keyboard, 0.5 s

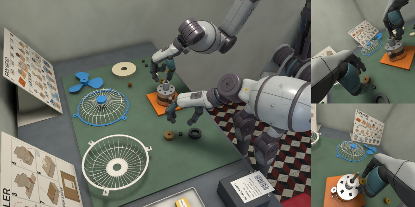R 14 733 957, -1 99 -12, -97 2 25, 14, tips 21 33 153, 23 82 155, 8 54 84. L 87 741 710, -21 98 4, 96 21 -17, 44, tips 21 -26 153, 34 -90 154, 9 -90 154. Base. Camera 844, -1 68 73, 100 2 0

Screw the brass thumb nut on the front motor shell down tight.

R> f2 s1 i5 q14 middle 0 1 5 L> x1
